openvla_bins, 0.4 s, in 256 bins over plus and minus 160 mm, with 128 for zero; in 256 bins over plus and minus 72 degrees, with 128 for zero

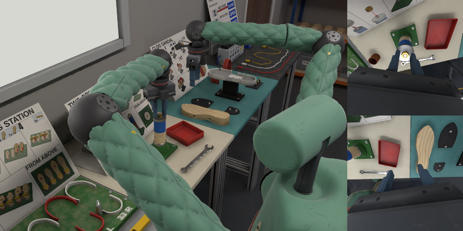R 90 -150 1458, 0 87 50, 33 -47 82, 64. L -53 -8 1309, -1 87 50, 88 -23 42, 27. Camera 1681, 1 -86 -50

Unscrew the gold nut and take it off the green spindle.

128 128 128 128 128 128 148 128 128 128 127 202 171 63
